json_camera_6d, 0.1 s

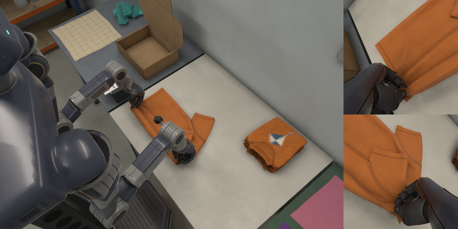R 22 174 1103, -27 72 64, 76 -26 60, 0, tips 19 46 122, 22 59 126, 4 53 124, -12 49 122, -28 51 109. L -179 -41 1263, -26 72 64, -76 26 -60, 0, tips 17 -48 121, 22 -60 126, 4 -53 124, -12 -51 122, -28 -53 109. Base. Camera 1046, -8 -54 -83
{"right": {"position": [0.022, 0.174, 1.103], "rotation": [-0.599, -0.645, 0.475, 0.756, -0.258, 0.602], "gripper": 0.000, "thumb": [0.019, 0.046, 0.122], "index": [0.022, 0.059, 0.126], "middle": [0.004, 0.053, 0.124], "ring": [-0.012, 0.049, 0.122], "little": [-0.028, 0.051, 0.109]}, "left": {"position": [-0.179, -0.041, 1.263], "rotation": [0.598, 0.643, -0.478, -0.759, 0.262, -0.597], "gripper": 0.000, "thumb": [0.017, -0.048, 0.121], "index": [0.022, -0.060, 0.126], "middle": [0.004, -0.053, 0.124], "ring": [-0.012, -0.051, 0.122], "little": [-0.028, -0.053, 0.109]}, "base": [0.000, 0.000, 0.000]}

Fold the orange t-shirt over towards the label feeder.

{"right": {"position": [0.013, 0.181, 1.102], "rotation": [-0.600, -0.642, 0.477, 0.755, -0.257, 0.603], "gripper": 0.000, "thumb": [0.022, 0.082, 0.098], "index": [0.019, 0.031, 0.113], "middle": [0.005, 0.043, 0.119], "ring": [-0.012, 0.050, 0.122], "little": [-0.028, 0.051, 0.109]}, "left": {"position": [-0.187, -0.035, 1.262], "rotation": [0.598, 0.643, -0.478, -0.756, 0.256, -0.602], "gripper": 0.000, "thumb": [0.022, -0.082, 0.098], "index": [0.019, -0.032, 0.113], "middle": [0.005, -0.043, 0.119], "ring": [-0.012, -0.051, 0.122], "little": [-0.028, -0.053, 0.109]}, "base": [0.000, 0.000, 0.000]}
